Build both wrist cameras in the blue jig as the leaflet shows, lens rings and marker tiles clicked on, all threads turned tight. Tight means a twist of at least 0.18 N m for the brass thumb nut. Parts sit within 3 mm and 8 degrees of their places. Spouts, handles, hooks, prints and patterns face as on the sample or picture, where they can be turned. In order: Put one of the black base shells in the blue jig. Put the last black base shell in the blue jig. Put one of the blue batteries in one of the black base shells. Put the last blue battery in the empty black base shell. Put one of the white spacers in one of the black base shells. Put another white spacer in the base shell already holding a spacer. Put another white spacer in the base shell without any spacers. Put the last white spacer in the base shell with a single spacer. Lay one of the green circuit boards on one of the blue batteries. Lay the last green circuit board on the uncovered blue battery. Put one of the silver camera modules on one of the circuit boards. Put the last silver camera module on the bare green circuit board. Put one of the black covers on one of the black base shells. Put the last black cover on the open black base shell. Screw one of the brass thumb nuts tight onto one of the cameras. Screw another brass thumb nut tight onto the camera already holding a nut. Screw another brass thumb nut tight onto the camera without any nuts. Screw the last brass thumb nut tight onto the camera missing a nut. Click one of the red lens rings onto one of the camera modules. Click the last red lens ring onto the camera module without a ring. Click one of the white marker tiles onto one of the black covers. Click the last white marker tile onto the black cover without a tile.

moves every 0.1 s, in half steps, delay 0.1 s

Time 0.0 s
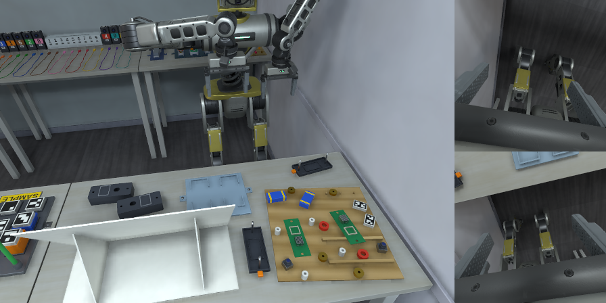C539 R496617471500600500401500484110e426573483 L545645515500600500401500484110e583532535

hold
B499500496
B496500486
B492500472
B489500458
R496500502 B486501446
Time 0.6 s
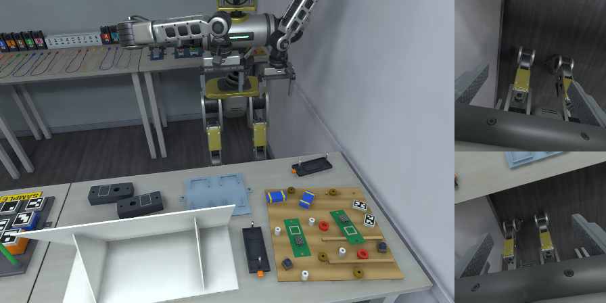C539 R490617473500600500401500489110e422573488 L542645515500600500401500489110e582532534

L497500499 B483501437
B481501431
B480501427
B480502426
B480502428
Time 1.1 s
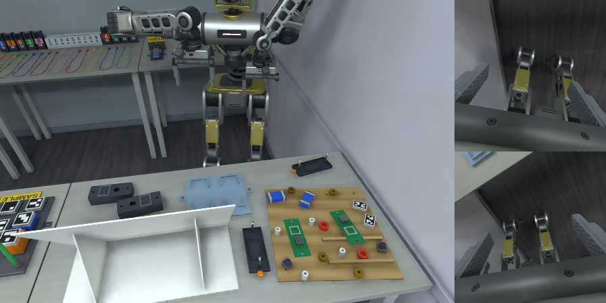C539 R465617490500600500401500514110e404574519 L526645517500600500401500514110e570532525

B482501433
B484501441
B487501451
L502500499 B490500463
B494500477
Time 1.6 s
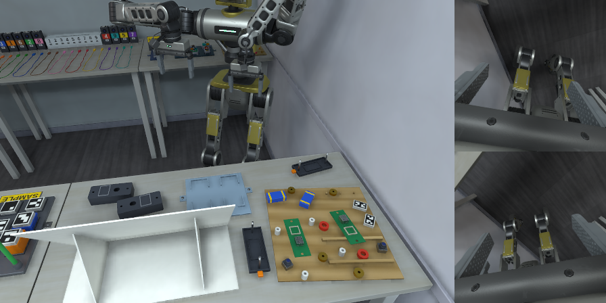C539 R448617509500600500407500536110e394574554 L513645522500600500407500536110e557532521

R501500497 B498500490
L502500499 B507500495
B519500491
L498502496 B533499482
B544499474
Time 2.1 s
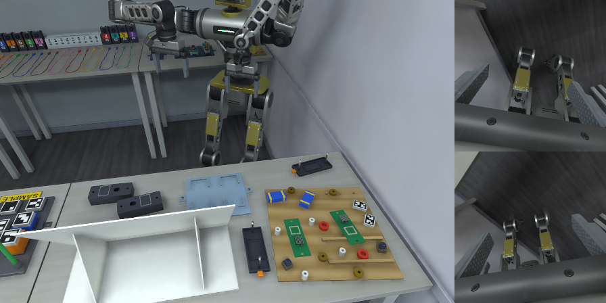C539 R443617509500600500409500540110e392574558 L509645519500600500409500541110e553532516

B553498469
B559498466
B562498464
B562498463
B559498465
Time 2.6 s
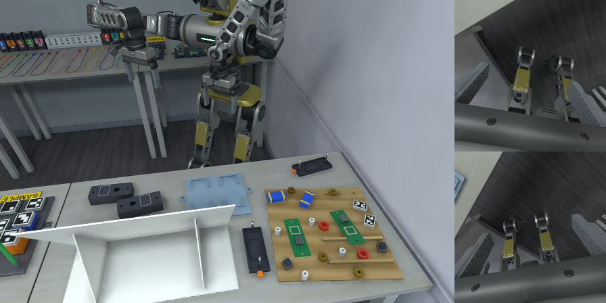C539 R419617489500600500414500551110e376574546 L486645491500600500414500551110e531532486

B553499469
B543499475
B532499481
B519499489
hold
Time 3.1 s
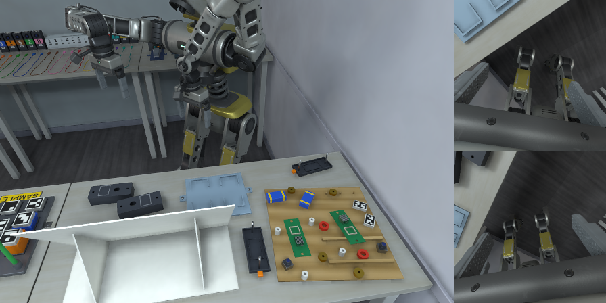C539 R399618477500600500420500560110e360574536 L465645472500600500420500560110e508532460

hold
L510500493500504500460 B500500500
L515504477500508500460e531518469
L527510455502516499469e572552426
L544514440503524501500e615590400
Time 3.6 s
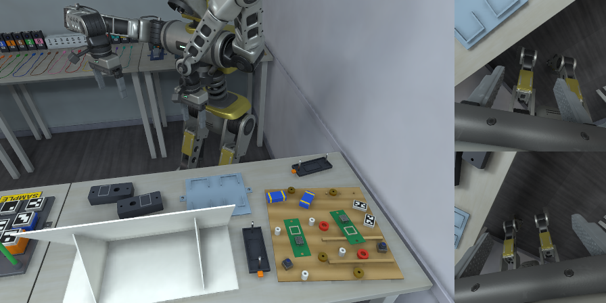C539 R398617476500600500420500560110e359574536 L467646468501600500423500563070e509534455

L556516429501526502500e643616411
L559516426499526503500e648624444
L560518423498526501500e643632473
L568520421498528501500e636636504
L576522419498528501500e630640531
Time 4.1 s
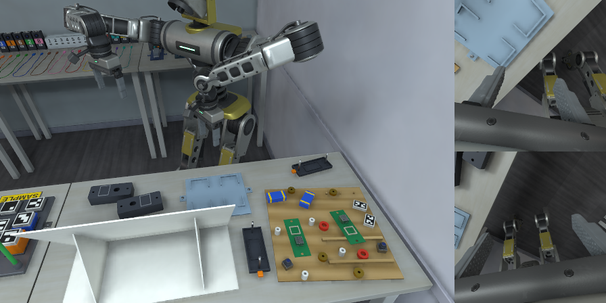C539 R398617476500600500420500560110e359573536 L482650449499600502440498580068e545564437

L585522419499528503500e616642558
L591524423499528503500e597642577
L600528432497524504500e575624588
L607530442496516504500e563588598
L622530457496508504500e558558612
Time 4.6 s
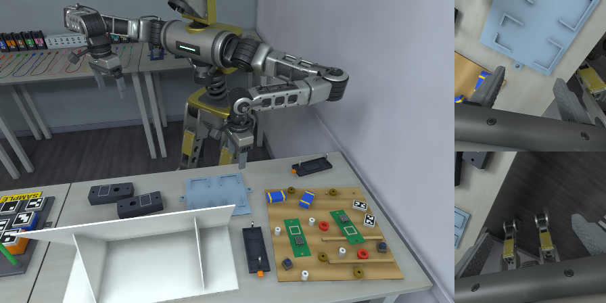C539 R399617476500600500420500560110e359573536 L506657430495600502461496592068e574602453

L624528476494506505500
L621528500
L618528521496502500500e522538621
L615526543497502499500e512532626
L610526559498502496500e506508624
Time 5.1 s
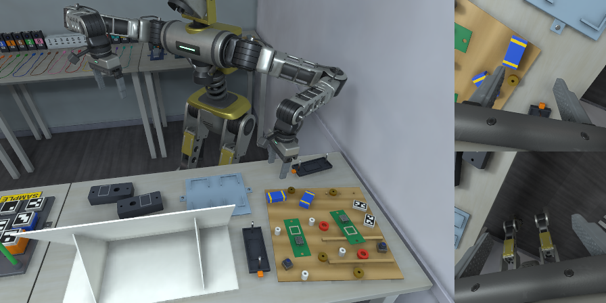C539 R399617476500600500420500560110e359574536 L538665429491600499464498593068e585615484

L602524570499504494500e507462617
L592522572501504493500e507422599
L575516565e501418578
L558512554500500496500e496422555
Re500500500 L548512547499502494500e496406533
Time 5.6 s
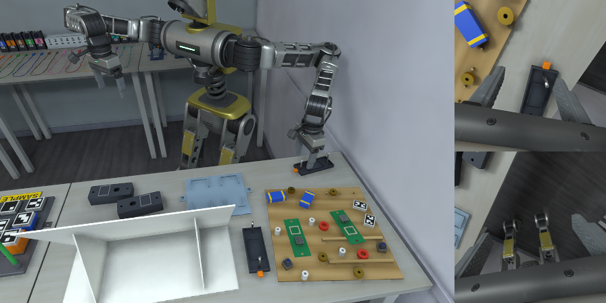C539 R399617476500600500420500560110e359573536 L563671447495600500466499594068e586605513

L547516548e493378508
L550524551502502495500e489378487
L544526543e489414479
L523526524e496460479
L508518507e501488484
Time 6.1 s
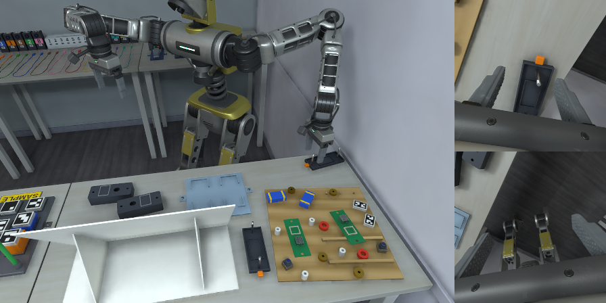C539 R398617476500600500420500560110e359574536 L575677459500600500468500595068e584578515

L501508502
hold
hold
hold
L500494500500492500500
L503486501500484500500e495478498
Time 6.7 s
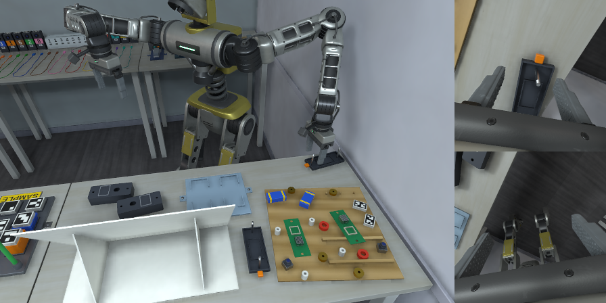C539 R399617476500600500420500560110e359574536 L575678459499600500468500595068e584576513

L506484504500466500500e489456479
L507488505500446500500e487442464
L509492504500428500500e483436448
L512494505500416500500e479434435
L515498508500412500500e476444434
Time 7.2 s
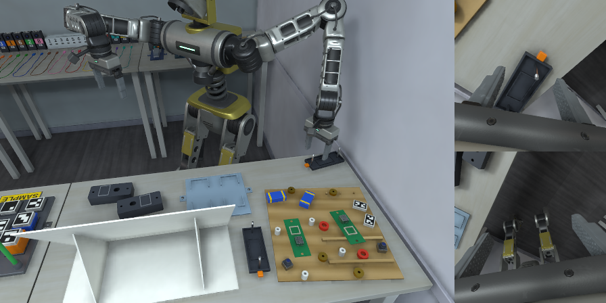C539 R399617476500600500420500560110e359573536 L577675460500600500433500575068e581564507

L515498508500412500500e481466458
L515496508500412500500
L513496507500412500500
L513498509500410500500
L513498509500410500500
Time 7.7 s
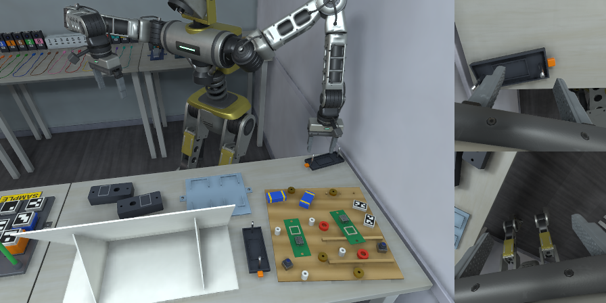C539 R399617476500600500420500560110e359574536 L580674463500600500400500502068e576555496

L513498509500412500500
L513498509500412500500
L513498507500412500500
L513496509500412500500
L513496509500412500500
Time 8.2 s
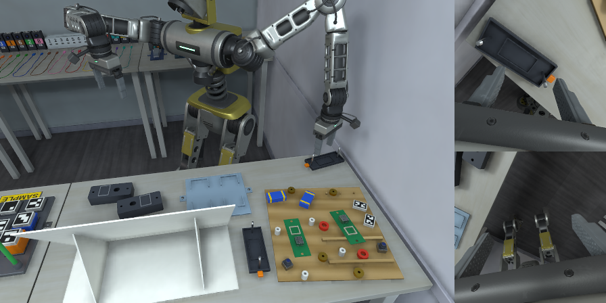C539 R399617476500600500420500560110e359574536 L584674465500600500432500427068e574552492

L513498509500412500500
L513500507500412500500
L513502507500416500500
L512510505500430500500
L510520506500446500500
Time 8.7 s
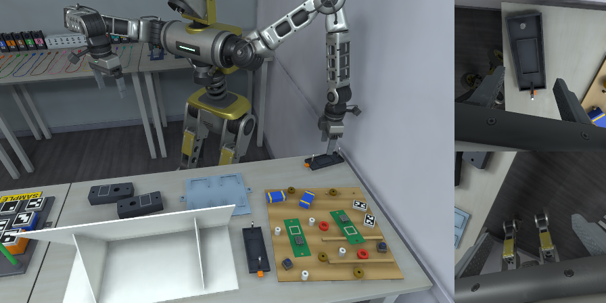C539 R399617476500600500420500560110e359574536 L588673467500600500507500400068e572551487

L504524503499468498500
L501522502499488498500
L500512500500498500500
hold
L500500500
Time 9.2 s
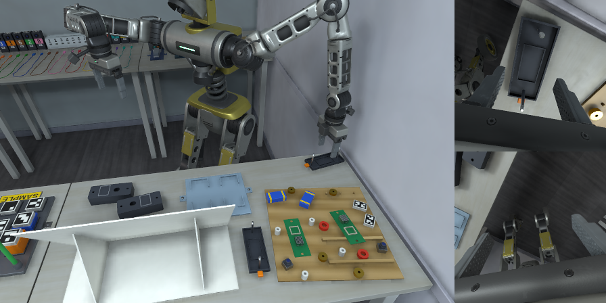C539 R399617476500600500420500560110e359574536 L589678468501600500534500406068e574554483

hold
L500498500
L500486500
L500470500
L500446500
L500430500
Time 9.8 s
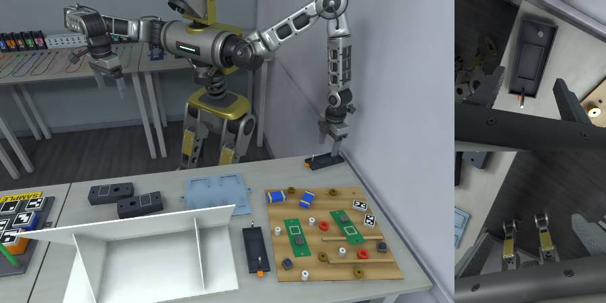C539 R399617476500600500420500560110e359574536 L589675468501600500533500406068e573552485

L498438501
L498458501499500503500
L500480500e490488512
Le496496497
hold
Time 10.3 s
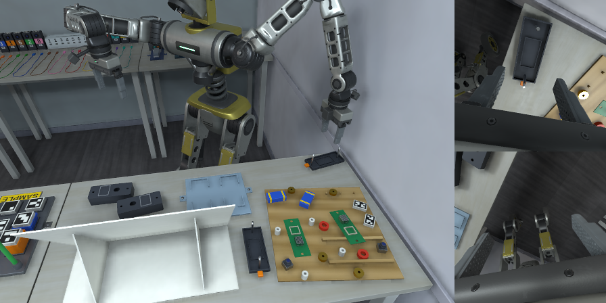C539 R399617476500600500420500560110e359574536 L589662468500600500533500406068e566543493

hold
B499500499
B492500490
B480500475
L500500500 B472501466
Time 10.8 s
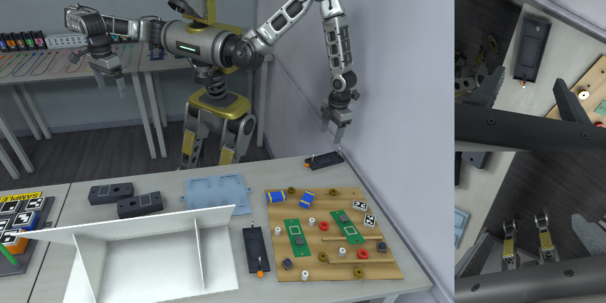C539 R398618478500600500420500561110e360574538 L589662467500600500532500405068e566543493

R501498506 B475501470
R500500500 B488500485
L499502498
L499500498
hold
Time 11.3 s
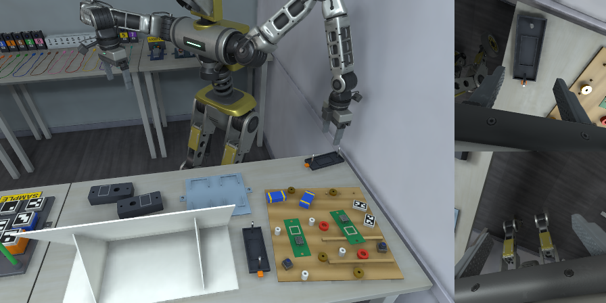C539 R400617492500600500425500567110e366574555 L588662466500600500525500403068e568543493

hold
hold
hold
L502504504500496500500
L501514506500490500500
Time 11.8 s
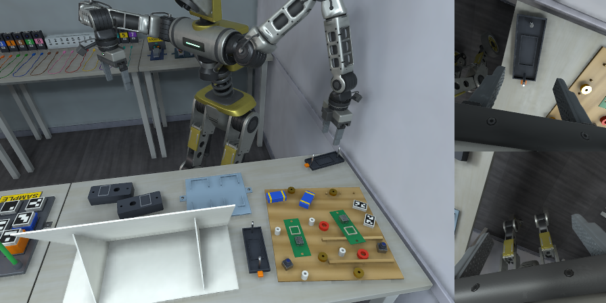C539 R399617491500600500425500567110e365574554 L588662466500600500525500403068e568543493

L501534506500488500500
L501552506500490500500
L502560504
L501556502
L499538503
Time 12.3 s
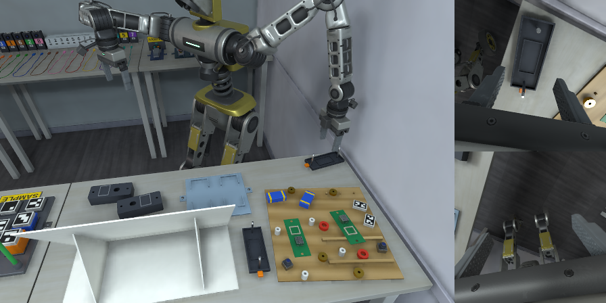C539 R399617491500600500425500567110e365574554 L589672468500600500533500405068e573549487

L500522500
L500510500
hold
hold
hold
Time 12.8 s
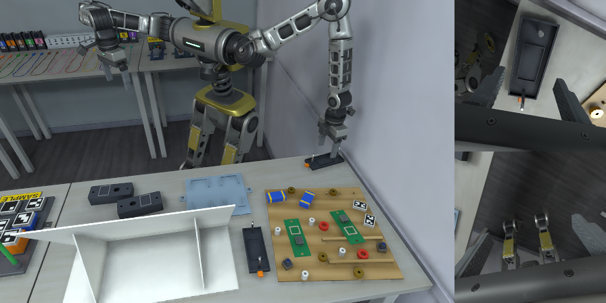C539 R399617491500600500425500567110e365574554 L589678468500600500532500405068e575554484

L501514502502498499500
L503530501
L502546499e520538486
L500552500e521546485
L500544500e515538481
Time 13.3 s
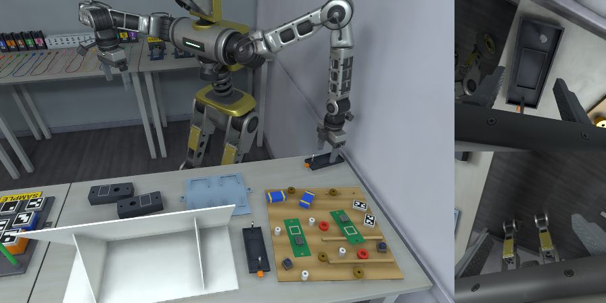C539 R399617491500600500425500567110e365574554 L589685468500600501533501406068e578559481

L500528500
L500514500
L500504500500500500477
hold
hold
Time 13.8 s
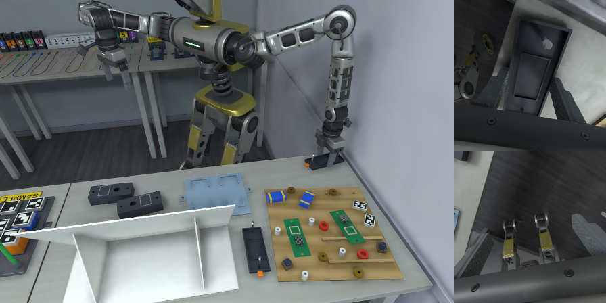C539 R399617491500600500425500567110e365574554 L589691468500600500533500406058e580565478

hold
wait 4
Le505502515
hold
Le510504524
L500500500e513506530
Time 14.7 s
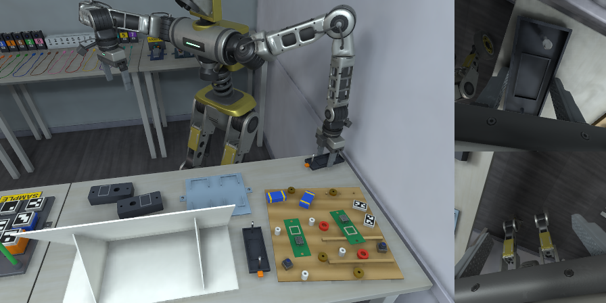C539 R399617491500600500425500567110e365574554 L589691468500600501533501406058e580565480

Le513506534
L501496502e511504535
L500486500
L495476498500506500500
L484470495500522500500
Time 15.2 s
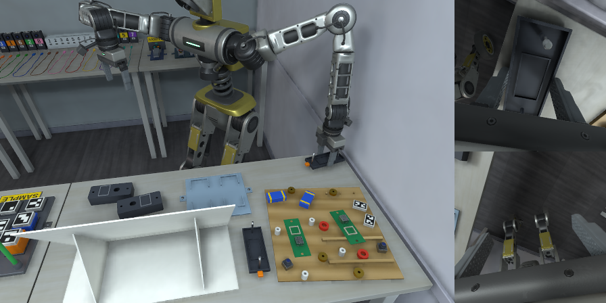C539 R399617491500600500425500567110e365573554 L589689468500600500533500406058e583565488

L471472487500542500500
L459480480500566500500
L446490478500582500500
L441496476500590500500e492496475
L438498475501592502500
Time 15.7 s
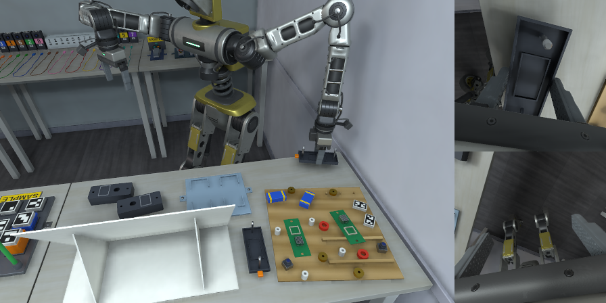C539 R399617491500600500425500567110e365573554 L579684463501600500478500402058e580560486

L439498472501592502500
L440498474500592500500
L438498475498592501500
L438498475500592500500
L440498474500592500500e494512470
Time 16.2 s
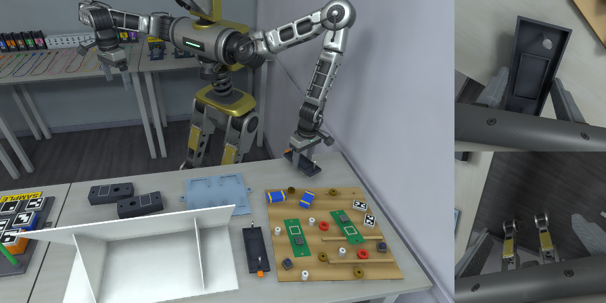C539 R399617491500600500425500567110e365573554 L562683456500600500411500454058e578561479

L440498474500594500500e491514469
L438498475500594500500e490514467
L440498474500592500500e492516466
L440498474501592502500e492518466
L440498474500594500500
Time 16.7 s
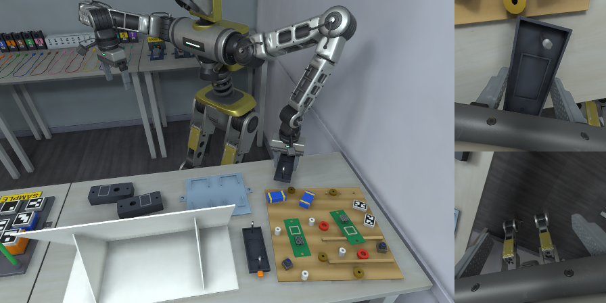C539 R399617491500600500425500567110e365574554 L546683449500600500408500539058e576564470

L440498474500594500500
L440496474500592500500
L440496474498592501500
L440498474498594501500
L439498472500594500500
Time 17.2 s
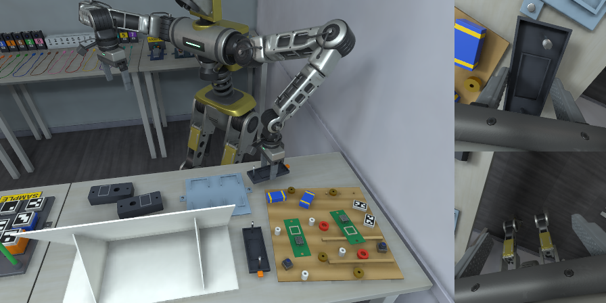C539 R399617491500600500425500567110e365574554 L529682442500600500471500596058e573571460

L440498474500594500500
L440498474500594500500
L440498474500594500500
L438498475500594500500
L440498474498592501500
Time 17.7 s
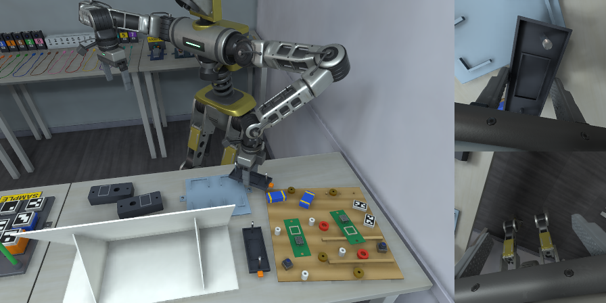C539 R399617491500600500425500567110e365574554 L513682435500600500555500583058e571585453

L442498473498590501500
L445500476500584500500
L455506482500570500500
L469512487498550501500
L483516493498528501500
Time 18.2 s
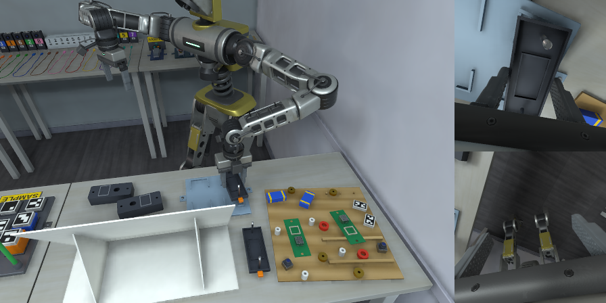C539 R399617491500600500425500567110e365574554 L499682429500600500597500524058e566605447

L492516497500512500500
hold
hold
hold
L504504503
L504508503
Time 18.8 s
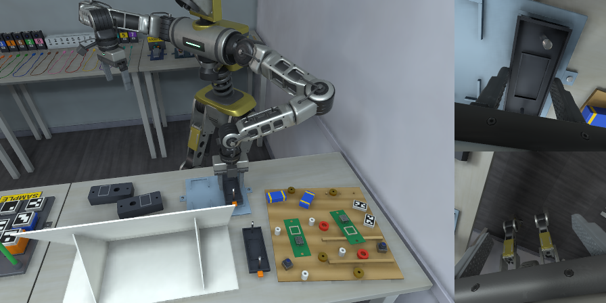C539 R399617491500600500425500567110e365574554 L498685428500600500599500515058e564609446

L503510501
L500510500
L500510500
L500510500
L500510500
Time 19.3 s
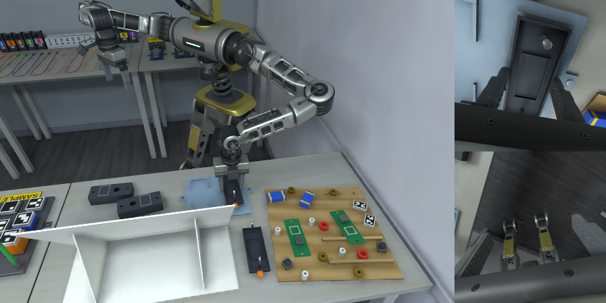C539 R399617491500600500425500567110e365574554 L498687429500600500599500515058e564610447

L500510500e498496496
Le498494496
hold
hold
hold
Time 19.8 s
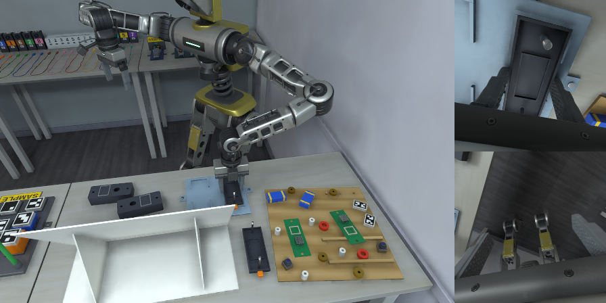C539 R399617491500600500425500567110e365574554 L498689429500600500599500515058e564609446

Le496494496
hold
Le496484493
hold
Le495488494
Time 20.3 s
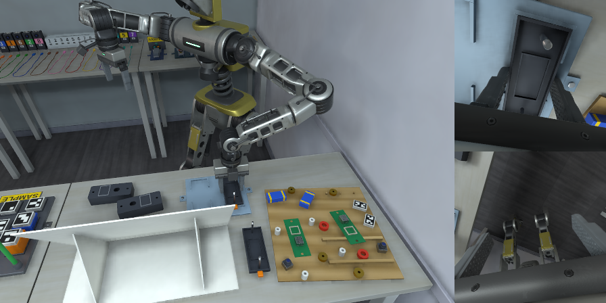C539 R399617491500600500425500567110e365574554 L498689429500600500599500515058e563607445

hold
Le495488494
hold
Le495488494
hold
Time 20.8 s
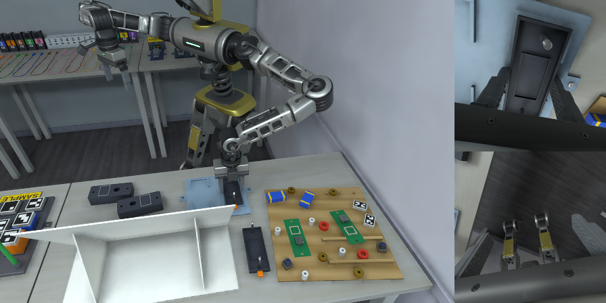C539 R399617491500600500425500567110e365574554 L498689429500600500599500515058e562605444

Le494486492
hold
Le497488495
hold
hold
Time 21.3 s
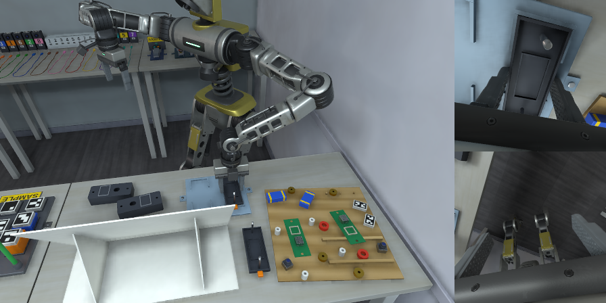C539 R399617491500600500425500567110e365574554 L498689429500600500599500515058e561601442

hold
L500504500500502500510
hold
L500502500500500500500
hold
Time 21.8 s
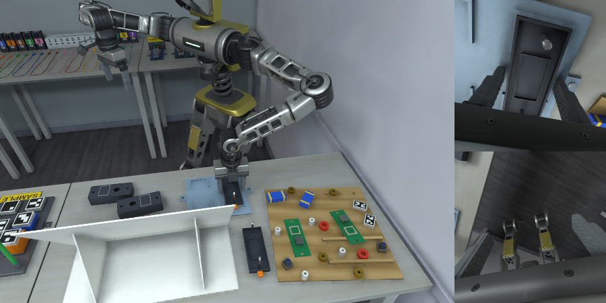C539 R399617491500600500425500567110e365574554 L498689429500600500599500515068e561601442

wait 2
L500496500
L500484500
L502466499
L504444494
L510434484
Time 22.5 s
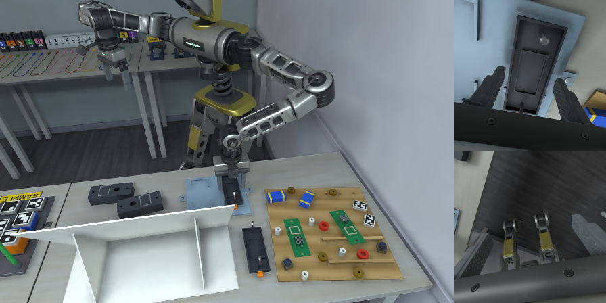C539 R399617491500600500425500567110e365574554 L498684429500600500599500515068e562600443

L522442469500502500500
L534460447
L547480423500502500500
L551492405
L547496394500504500500
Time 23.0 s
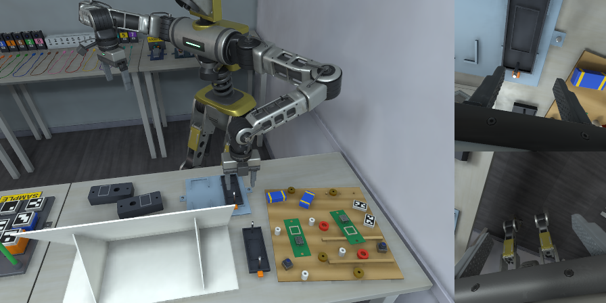C539 R399617491500600500425500567110e365574554 L507673415500600500599500514068e568597448

L538496387
L527496384499504498500e459500462
L516496385499504498500e445500456
L507498389497504499500e436502456
L500508406e429510457
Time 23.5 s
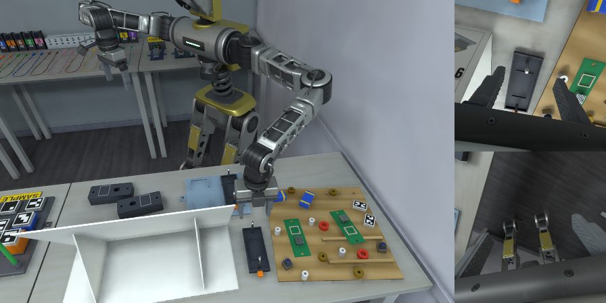C539 R399618491500600500425500567110e365573554 L515672384500600501599500510068e559598441

L498524434e438510466
L498538461e456516479
L498536483497502499500e478514491
L498524496
hold
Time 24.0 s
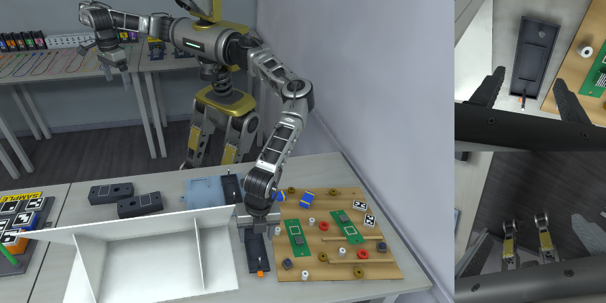C539 R399617491500600500425500567110e365574554 L515678372500600500600500509068e545601433

L500502500500500500500
hold
hold
L500512500
L501528502500498500500
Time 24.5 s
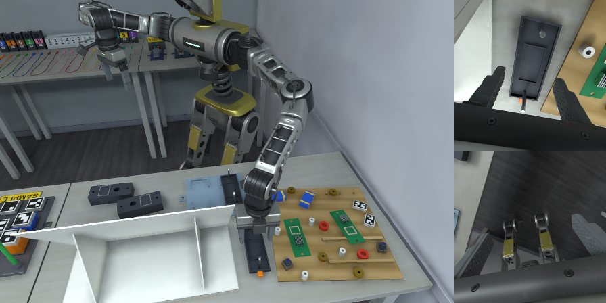C539 R399617491500600500425500567110e365574554 L515679372500600500600500509068e545601433

L501544502
L501550502
L500542500
L502528499
L500514500
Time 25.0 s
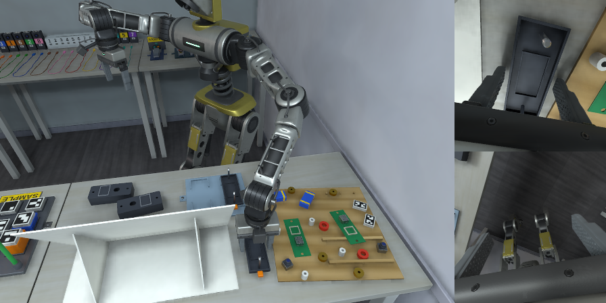C539 R399617491500600500425500567110e365574554 L515690372500600500600500510068e542606432

L498504501500500500478
hold
hold
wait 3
L502498499
L500488500
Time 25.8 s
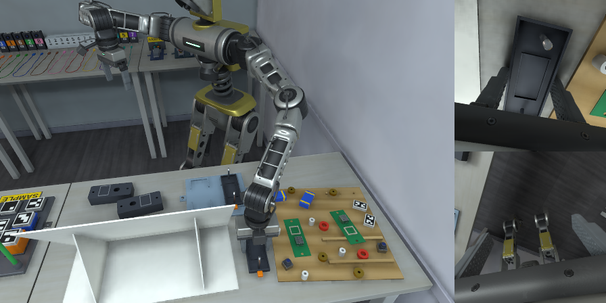C539 R399617491500600500425500567110e365574554 L515691372500600500600500510058e541607432

L500474500
L498450505
L496428515
L494424537
L490436561500498500500
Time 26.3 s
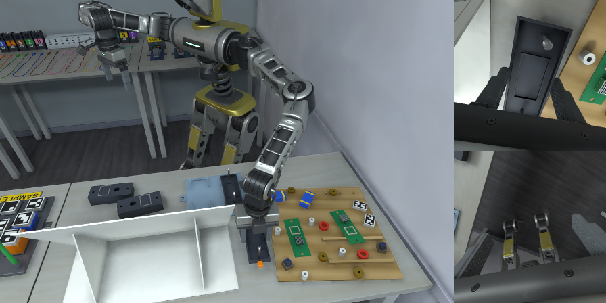C539 R399617491500600500425500567110e365574554 L514679374500600500600500510058e546602434

L481460588
L470480609503498501500
L453490615503498501500
L438492614502496499500
L420492605
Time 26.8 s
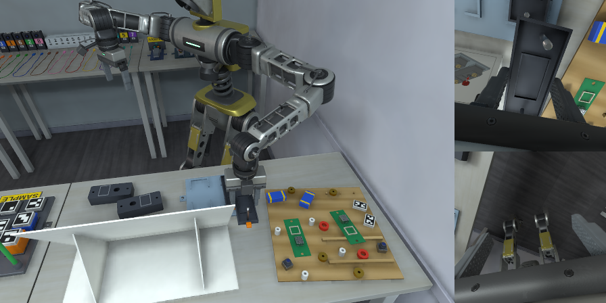C539 R399617491500600500425500567110e365574554 L506671400500600499599500512058e561598442

L405492592503498501500e468496476
L394494575503498501500e442496460
L393496558e427498456
L405512543500498500500e427504461
L426534530
